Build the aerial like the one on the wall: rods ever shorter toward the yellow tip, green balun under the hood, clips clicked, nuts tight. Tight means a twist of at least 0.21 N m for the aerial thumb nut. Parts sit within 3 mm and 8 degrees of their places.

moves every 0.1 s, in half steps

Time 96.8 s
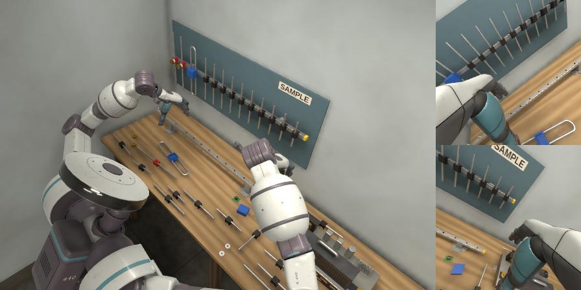C543 R558722437500600500580500561119t521486652i530630654m506630655e565711317 L457737546500600500420500440119t522514652i530370654m506370654e344750533

hold
R500496500 L500496500
R500486500e504512514 L500486500e502490499
R497472499e507514521 L499474498e502478499
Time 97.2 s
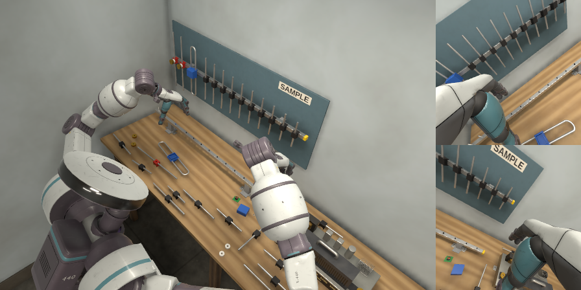C543 R558720437500600500580500561119t521486652i530630654m506630655e566712319 L457735546500600500420500440119t522514652i530370654m506370654e344750533

R497464499e504504520 L499462498e501468497
R499456498e502492521 L499454498e504464498
R500444500e500482522 L500444500e509458501
R500444500499500498500e500480520 L498444501e509458501
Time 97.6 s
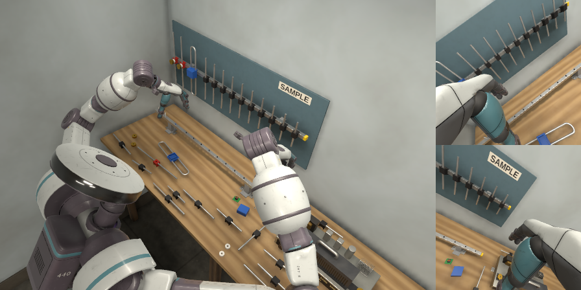C543 R557709437500600500580500561119t521486652i530630654m506630655e566710323 L457724545500600500420500440119t522514652i530370654m506370654e345742533

R500448500e499476518 L498448501502500499500e506460500
R498458501e498476512 L500458500e501462497
R500460500500500500500e497474508 L502460499e501462497
R500454500e498470510 L502454499e504458498
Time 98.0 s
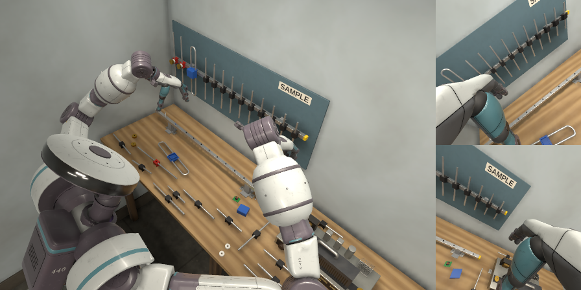C543 R557701437501600500580499561119t521486652i530630654m506630655e565705326 L457715545501600501420501440119t522514652i530370654m506370654e346733533

R500452500e496470510 L500452500e504458498
R500454500e496468510 L500454500e501458497
R500456500e495468509 L500454500e501456497
R500452500e495468509 L500452500e501456497
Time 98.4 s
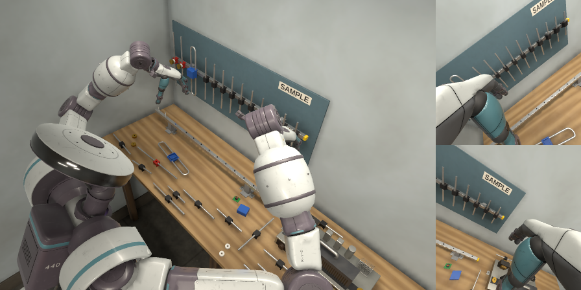C543 R557690437501600500579499561119t521486652i530630654m506630655e565698328 L457705545501600501420501440119t522514652i530370654m506370654e347724532

R500450500e494466511 L500450500e501454497
R500454500e493468509 L500452500e500454496
R500456500e493470509 L500454500e500456496
R501462502e493474509 L501462502e498458494
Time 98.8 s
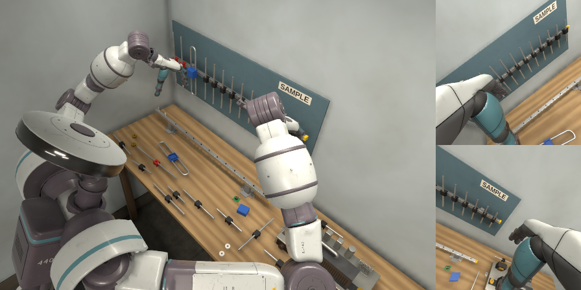C543 R557679437501600500579499561119t521486652i530630654m506630655e563691330 L457694545501600501420501440119t522514652i530370654m506370654e348714532

R501470502e492480508 L501472502e492462492
R503486501e492494508 L501486502498500501500e491472493
R503498501498500501500e495508513
R501506502 L501502502
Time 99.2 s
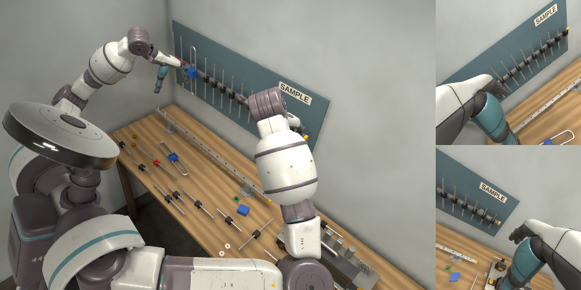C543 R557677437500600500579500561119t521486652i530630654m506630655e562690332 L457691545500600500420500440119t522514652i530370654m506370654e346708530

L501500502
R500496500 L500498500
hold
B500500501
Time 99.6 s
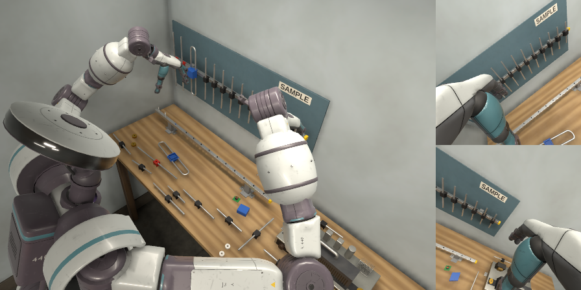C543 R558677437500600500579500561119t521486652i530630654m506630655e562691332 L457691546500600500420500440119t522514652i530370654m506370654e346708530

B497495509
B492488523
B488481536
B487480539
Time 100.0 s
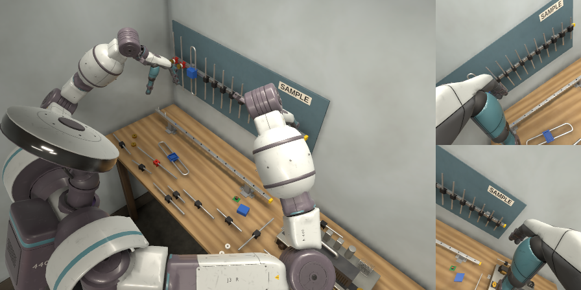C543 R553677443500600499575500566119t521486652i530630654m506630655e564691337 L444692544500600500425500434119t522514652i530370654m506370654e337708522

B490485529
hold
hold
hold
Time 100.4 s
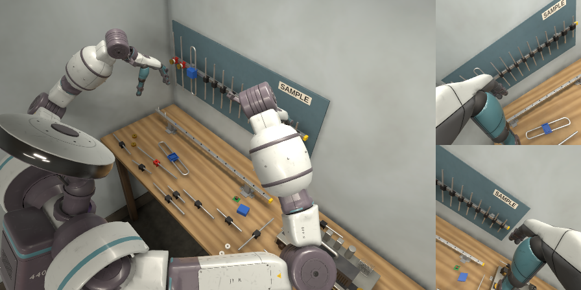C543 R550677445500600500572500569119t521486652i530630654m506630655e565690341 L438691541501600500427501432119t522514652i530370654m506370654e329708514

hold
hold
hold
hold
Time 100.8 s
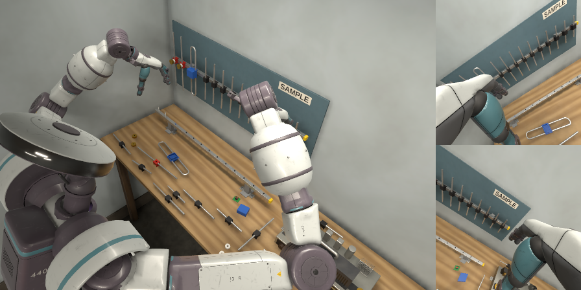C543 R549676444500600500572500569119t521486652i530630654m506630655e565690341 L438691541501600500427500432119t522514652i530370654m506370654e329708514

hold
hold
hold
hold
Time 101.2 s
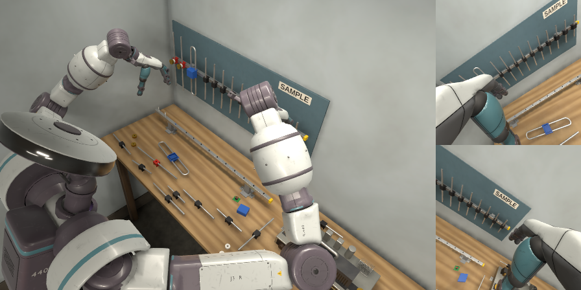C543 R550677445500600499572500569119t521486652i530630654m506630655e565691341 L438692542500600500427500432119t522514652i530370654m506370654e329708514

Li499500500m500503500
R499500498 Li497500500m500524497
Li494500500m501557479
L501502502i493500499m502566451
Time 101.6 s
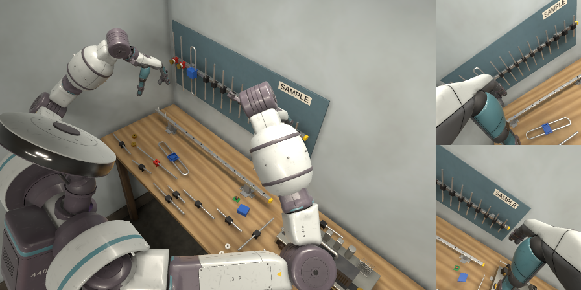C543 R550677445500600500572500569119t521486652i530630654m506630655e565691341 L438691541500600500427500432100t522514652i525371653m506416642e329708514

Lm502545446
Lm502517463
hold
hold
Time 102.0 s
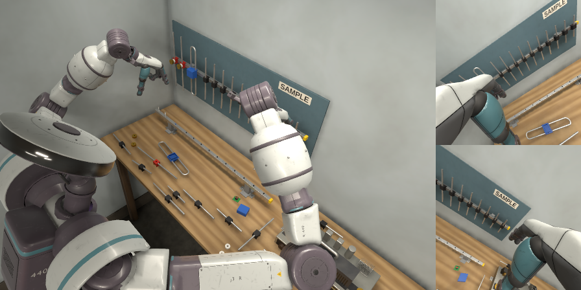C543 R550677445500600500572500569119t521486652i530630654m506630655e565691341 L438691542500600500427500432084t522514652i522374654m509446594e329708514

L519512477t500499500i500501500
L539526453t500496501i500504500m500500499
L557540430t500493501i500507500
L569546417t500491501i500506499e549526512
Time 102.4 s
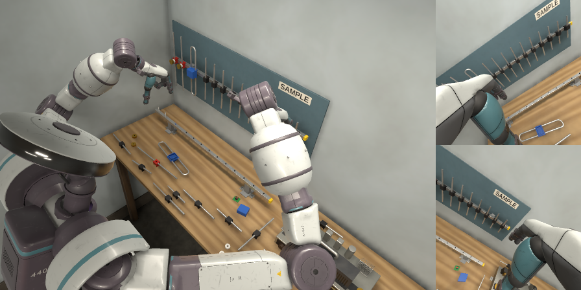C543 R549677445500600500572500569119t521486652i530630654m506630655e565691341 L445696533500600500427500432076t522510653i522381656m509446593e334711515

L575550410t500490501i500507499e547510513
L574550408t499490500i499507499e556512514
L573550406499500498500t499489500i499509500e565516514
L575552405t500489500i500510500e569512514
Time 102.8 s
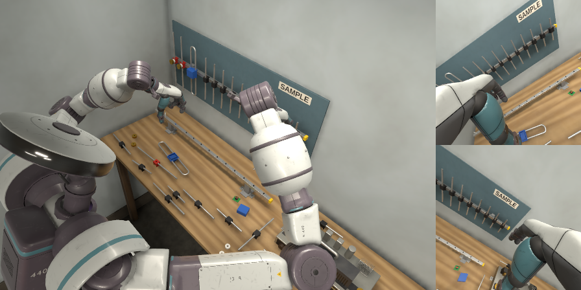C543 R550677445500600499572500569119t521486652i530630654m506630655e565690341 L462709511501600500427501431055t521495653i521393655m509446593e346715518

L576550407t500490500i500510500e575506514
L576550407t500490500i500510500e582502513
L576552407502500499500t500490500i500511500e587504511
L576550407t500490500i501511500e593500509
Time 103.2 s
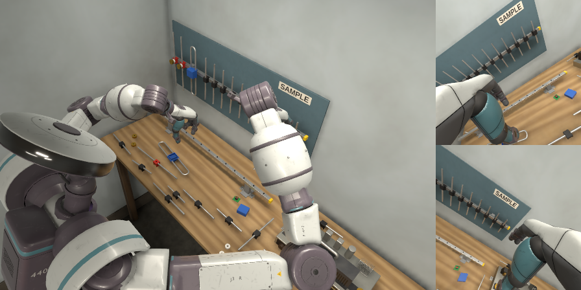C543 R550677445500600499572500569119t521486652i530630654m506630655e565691341 L479719491501600502427502431036t521482653i521407655m509446593e364715521

L575550405t500491500i501511500e594488508
L575552405t500490500i501506500e600498501
L576550407499502498500t500490500i500504500e602494496
L576552407t501490498i502512497m500500499e605492491
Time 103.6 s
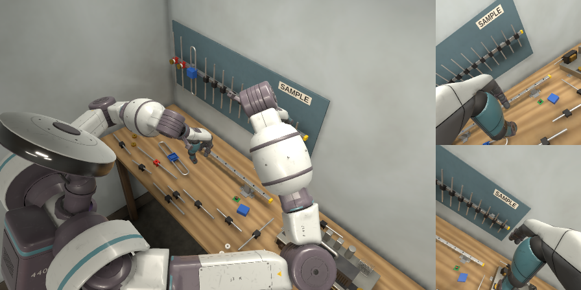C543 R550677445500600499572500569119t521486652i530630654m506630655e565690341 L495731471501600502427502432019t521470654i523416655m509446593e386714521

L575552405499500498500t500501500i500502500m499500500e607482487
L575550405t500500501m500500501e614496476
L576548407t501491498i501506499m500500499e614490472
L575552405499500498500t500498500i499498500m501500500e613494465
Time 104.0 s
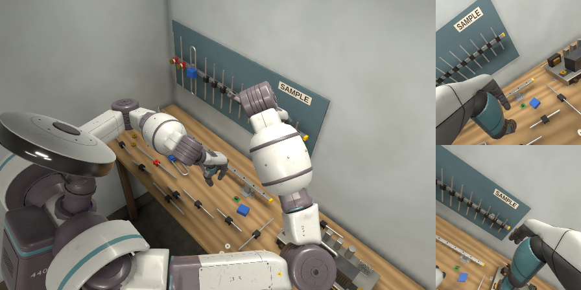C543 R550677445500600499572500569119t521486652i530630654m506630655e565690341 L511742451501600502427502431010t522464652i524422654m509446592e411712516

L574550408501500497500m500500501e611508453
L573552406i499494501m500500501e608528442
L575550405e603534435
L575552405e599534430
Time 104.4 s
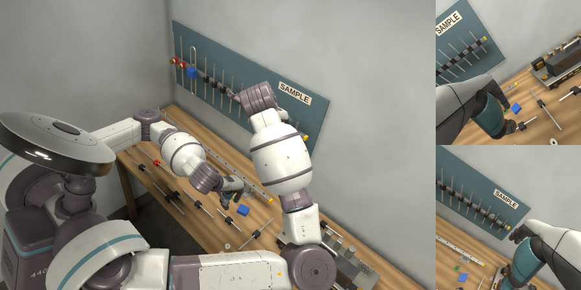C543 R550677445500600499572500569119t521486652i530630654m506630655e565690341 L526753431501600502427503431016t521467653i523417655m509446593e434715504

L575550405e597500436
L576550407e593488433
L576548407501500497500e586502425
L573552406e579522415
